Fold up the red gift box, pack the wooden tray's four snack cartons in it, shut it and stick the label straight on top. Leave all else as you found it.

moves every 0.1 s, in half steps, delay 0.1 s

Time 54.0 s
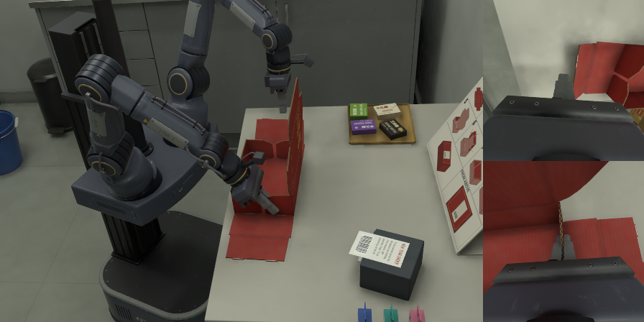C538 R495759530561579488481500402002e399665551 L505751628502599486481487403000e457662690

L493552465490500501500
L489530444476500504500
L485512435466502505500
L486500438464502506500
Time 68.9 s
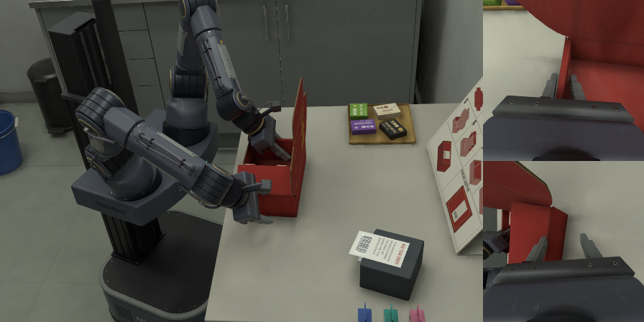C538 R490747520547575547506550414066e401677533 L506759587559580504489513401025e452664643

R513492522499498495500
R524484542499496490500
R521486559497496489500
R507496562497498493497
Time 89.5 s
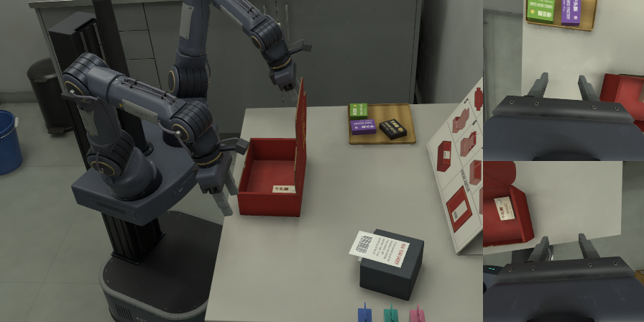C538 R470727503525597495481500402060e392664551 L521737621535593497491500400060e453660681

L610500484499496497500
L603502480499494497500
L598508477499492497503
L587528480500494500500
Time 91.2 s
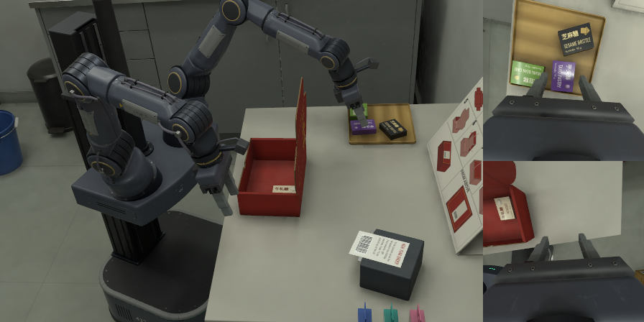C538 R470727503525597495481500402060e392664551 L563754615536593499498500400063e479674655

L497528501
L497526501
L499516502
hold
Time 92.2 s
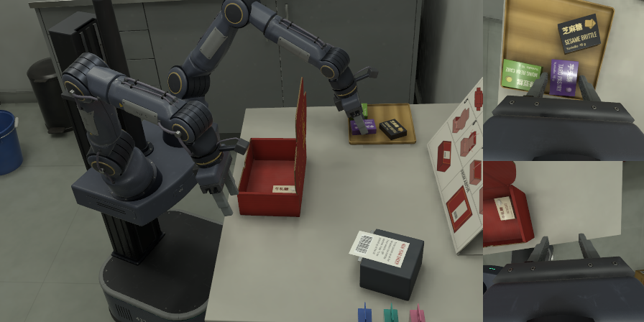C538 R470727503525597495481500402060e392664551 L563760615536593499498500400060e481675654

hold
L499498502500500500497
hold
L499500502500500500497
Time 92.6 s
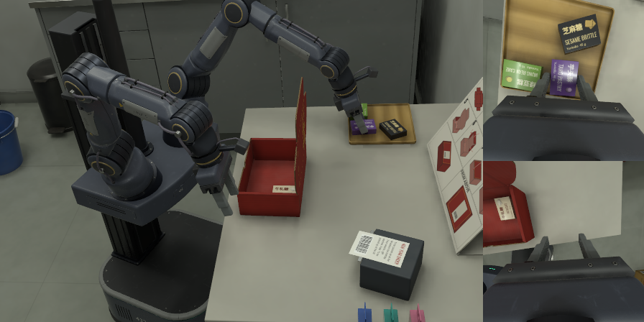C538 R470727503525597495481500402060e392664551 L563760615536593499498500400054e481675654

L497500501
L497500501500500500497
hold
L499496502
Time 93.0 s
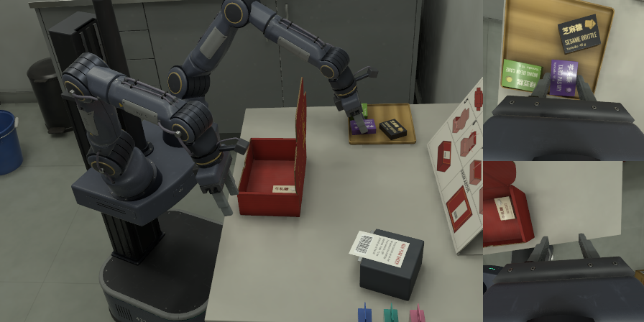C538 R470727503525597495481500402060e392664551 L563760615536593499498500400051e481675654

L499478502
L499456502
L498446499
L500452500
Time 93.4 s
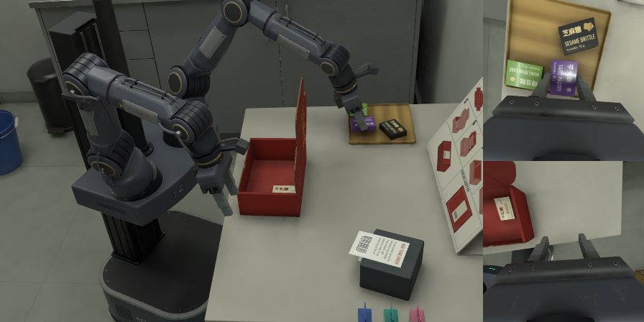C538 R470727503525597495481500402060e392664551 L563756615536593499498500400050e480674655

L499474502
hold
hold
L499498502
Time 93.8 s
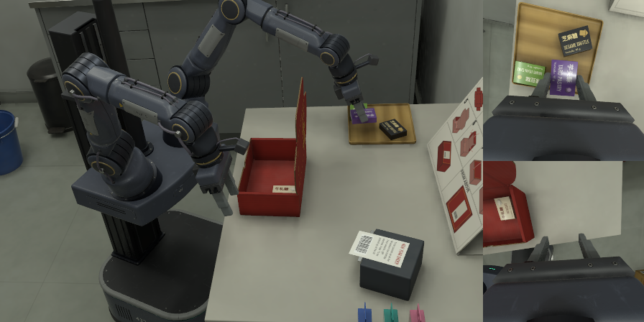C538 R470727503525597495481500402060e392664551 L563750615536593499498500400050e479673656

L497492501
L487468502
L475444503
L455436508500502500500
L439444512500504500500
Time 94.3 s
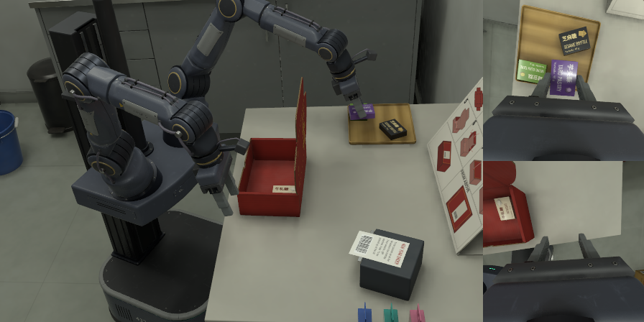C538 R470727503525597495481500402060e392664551 L561744615536593499498500400050e476671657

L419466519500506500500
L402486523500506500500
L389496522500506500500
L383498520500504500500
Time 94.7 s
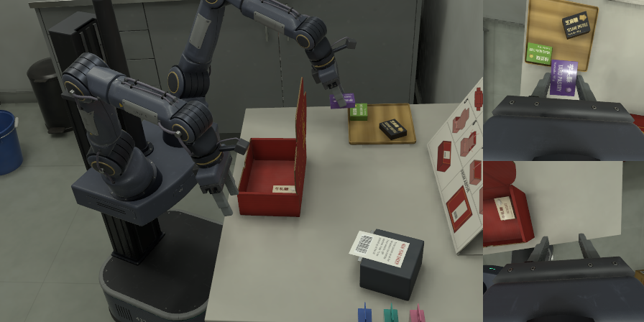C538 R470727503525597495481500402060e392664551 L546737618536593498494500400050e465663667

L379498516500504500500
L382498510499504502500
L391498500501504503500
L403498491
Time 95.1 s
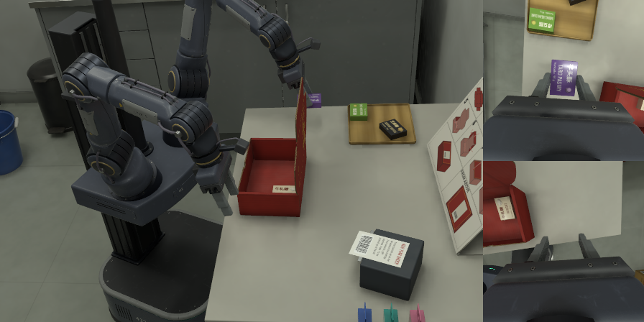C538 R470727503525597495481500402060e392664551 L522737621536593496491499400050e452660681

L424500475502502501500
L443500459500502500500
L464500436500504500500
L478498417
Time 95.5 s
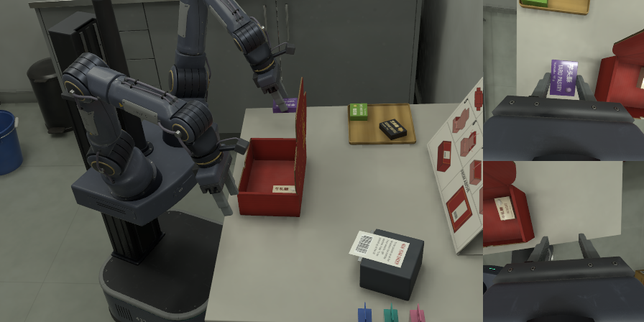C538 R470727503525597495481500402060e392664551 L506737617536593496489500401050e449659685

L488498399
L491498387500504500500
L495500385
L495500385
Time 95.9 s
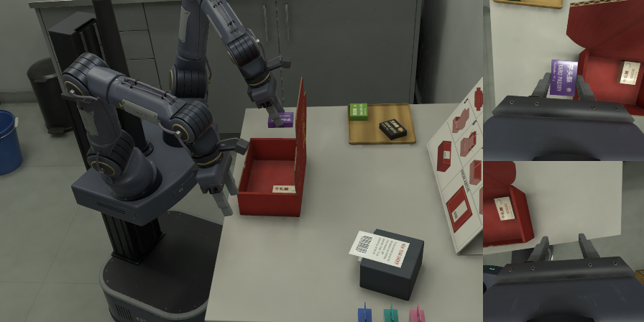C538 R470727502525597495481500402060e392664551 L502737597536593496487500401050e452659668

L496504395497504501500
L498510410
L502524438
L506538459
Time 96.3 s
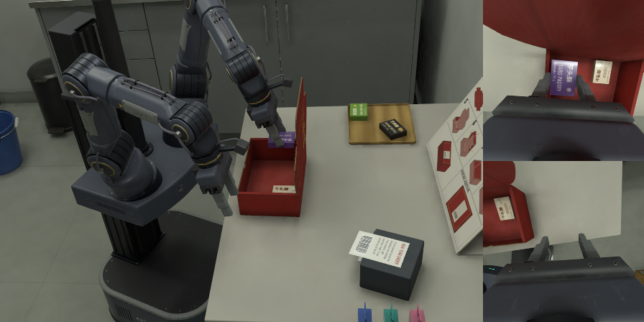C538 R470727502525597495481500402060e392664551 L502738575535593495485500401050e455663649

L513554482
L515566498
L511564504
L509554505
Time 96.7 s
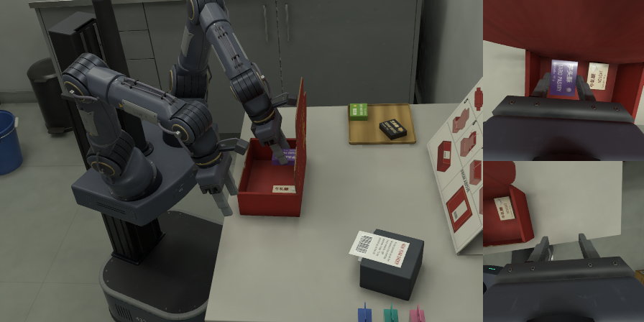C538 R470727502525597495481500402060e392664551 L504748569535593494485500401050e457667641

L502544504
L500540504500500500510
L499522502
L501508503
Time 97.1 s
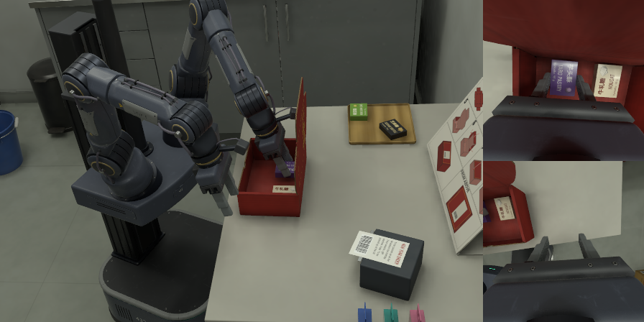C538 R470727502525597495481500402060e392664551 L505758569535593494485500401050e458669638

hold
hold
hold
L492468502
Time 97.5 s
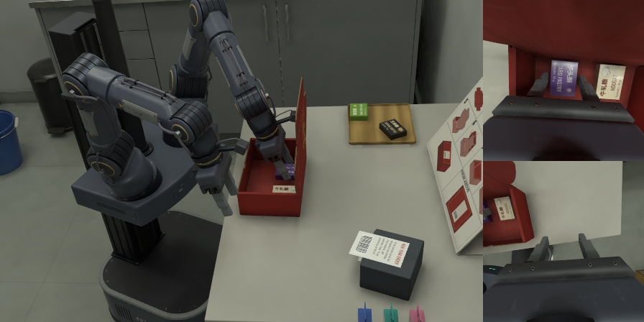C538 R470727502525597495481500402060e392664551 L505760570535593494485500401060e459669637

L485436505
L480416509
L482418515
L486434527
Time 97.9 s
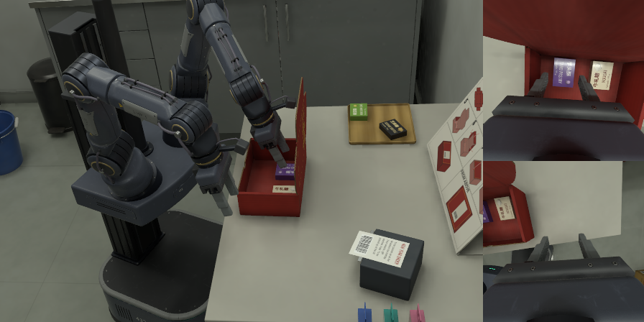C538 R470727502525597495481500402060e392664551 L503747571535593494485499401060e456666642

L491450541
L497468563
L502480583
L503490600
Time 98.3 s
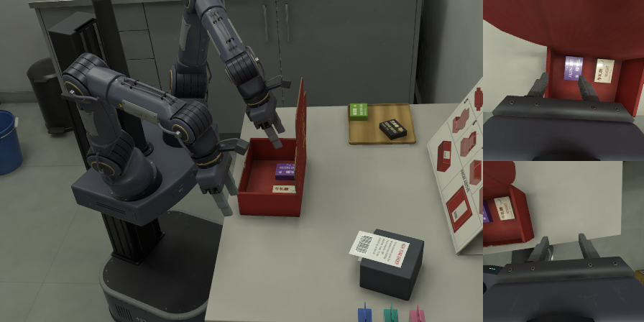C538 R470727502525597495481500402060e392664551 L501738580535593494485499401060e454662652

L506496611
L506498614
L507498612
L513498603
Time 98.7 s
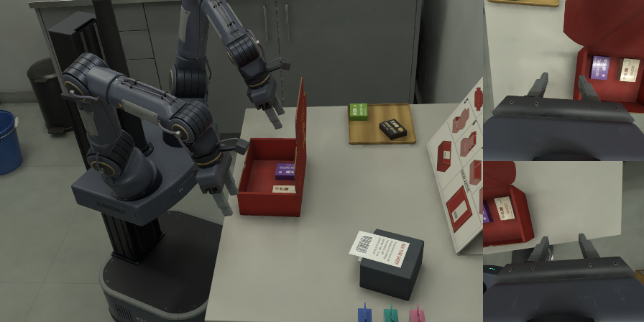C538 R470727502525597495481500402060e392664551 L502738602535593494485499401060e452659671

L522498588502498501504
L536500568
L552500557501500498508
L572502543501500498500
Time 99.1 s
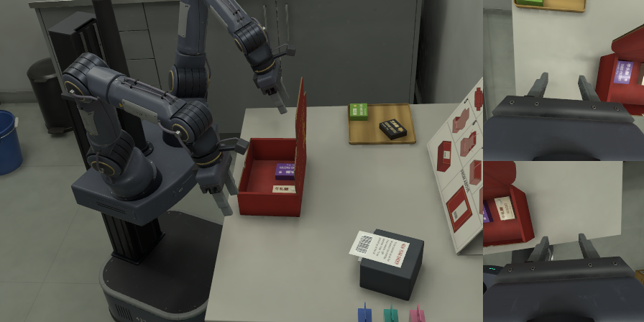C538 R470727503525597495481500402060e392664551 L508738619535593494485500401060e449659686

L587500534500498500508
L599502525
L608502526500498500505
L610502527
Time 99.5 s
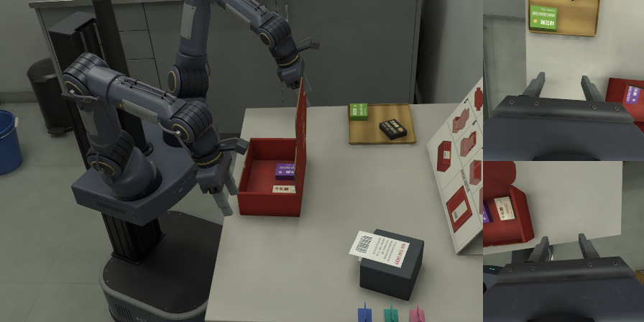C538 R470727503525597495481500402060e392664551 L527738625535594495486500401077e453660683

L607502527499500497505
L610506527
L604514525
L593524523
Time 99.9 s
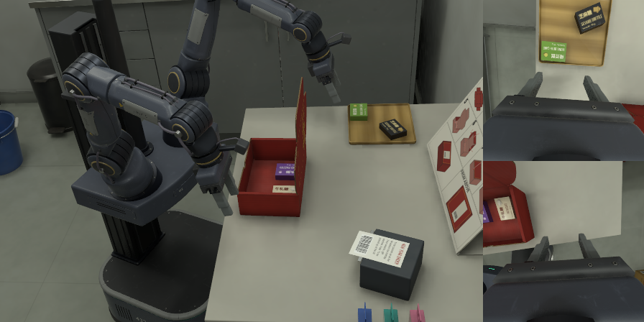C538 R470727503525597495481500402060e392664551 L549739631535593495486500401082e463662674

L575534519
L558540516
L543540514
L524526507
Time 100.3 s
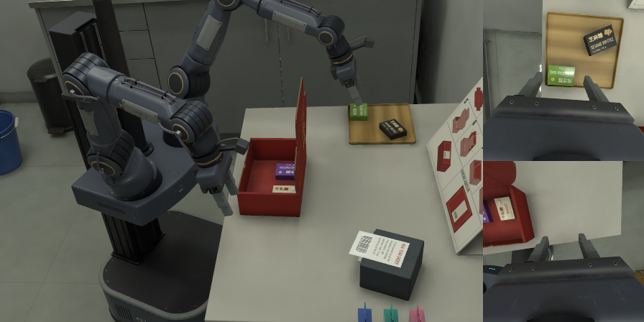C538 R470727503525597495481500402060e392664551 L564747634535593495486500401082e474668669

L508508502
L497498501500500500500
hold
hold
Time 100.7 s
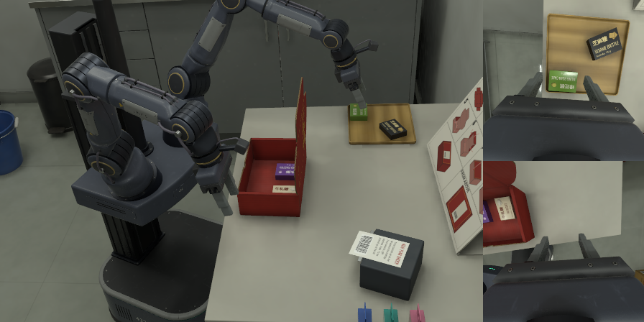C538 R470727503525597495481500402060e392664551 L566749635535593495486500401082e477670668

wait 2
L498498499
hold
L498498499
hold
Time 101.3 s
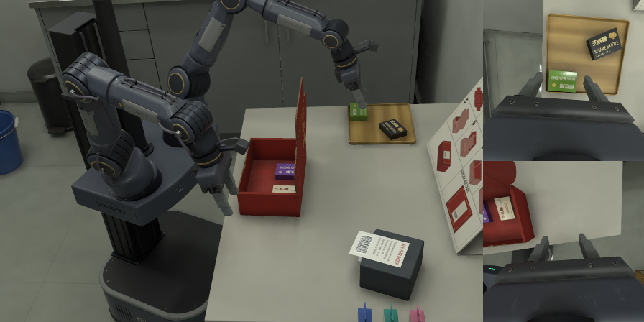C538 R470727503525597495481500402060e392664551 L566749635535593495486500401082e477670667

hold
L499516502
L498532503
L498538503
L499532502
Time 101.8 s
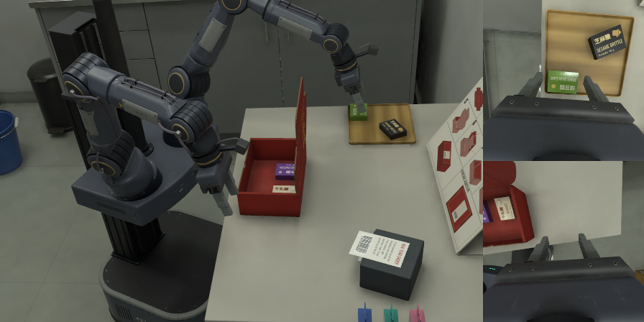C538 R470727503525597495481500402060e392664551 L566753635535593495486500401082e478671667

L497528501
L499524502
L498514503
L499506502
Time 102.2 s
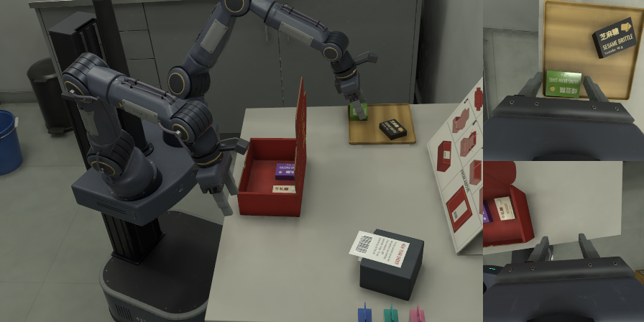C538 R470727503525597495481500402060e392664551 L566759635535593495486500401082e480672666

hold
L497498501500500500497
hold
hold
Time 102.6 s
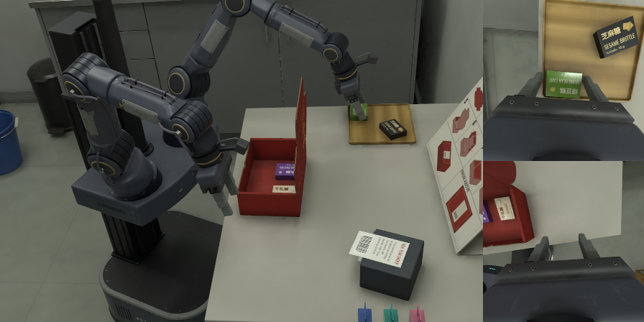C538 R470727503525597495481500402060e392664551 L566760635535593495486500401082e480672666

L500498500500500500497
hold
L499500502500500500497
hold
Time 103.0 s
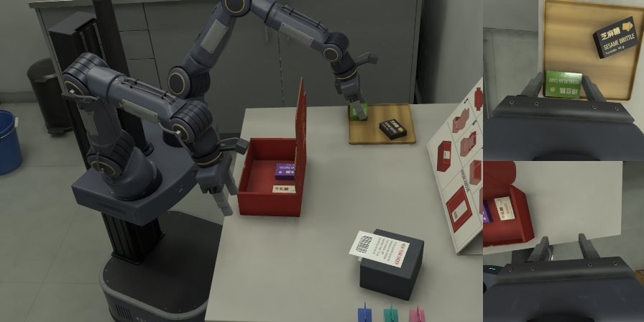C538 R470727503525597495481500402060e392664551 L566760635535593495486500401074e480672666

L497498501500500500497
hold
L497498501500500500497
L499498502
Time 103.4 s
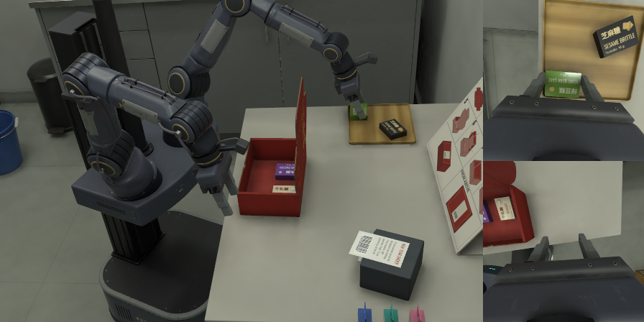C538 R470727503525597495481500402060e392664551 L566760635535593495486500401069e480672666

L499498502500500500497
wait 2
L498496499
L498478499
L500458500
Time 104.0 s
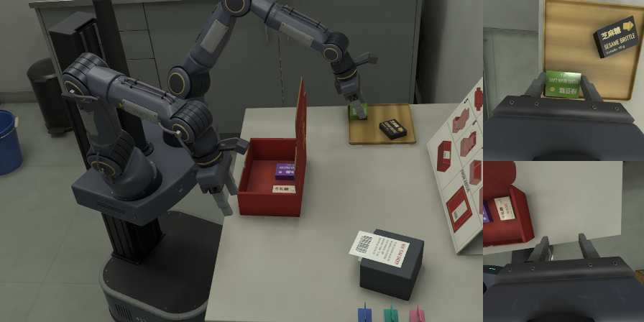C538 R470727503525597495481500402060e392664551 L566759635535594495486500401068e480672666

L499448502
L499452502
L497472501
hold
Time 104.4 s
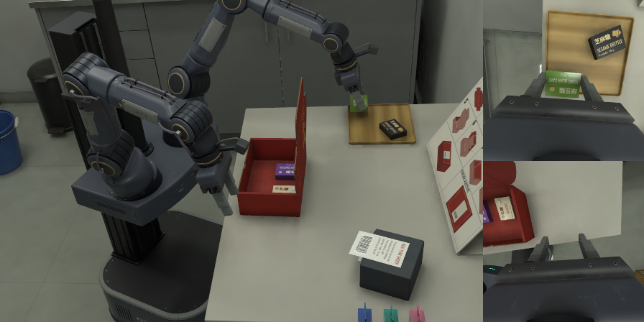C538 R470727503525597495481500402060e392664551 L566751635535594495486500401069e478670667

hold
hold
L489472498
L477448496
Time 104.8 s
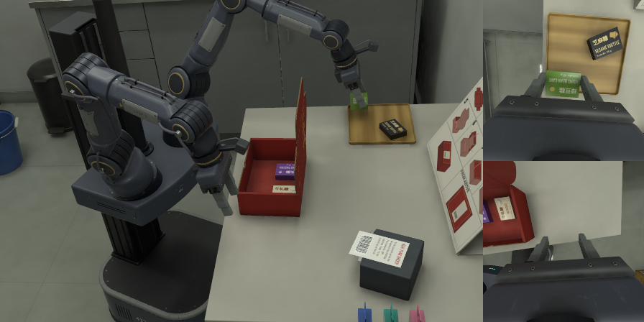C538 R470727503525597495481500402060e392664551 L566750635535594495486500401068e477670667

L466438491
L455452489
L438468486
L420478482
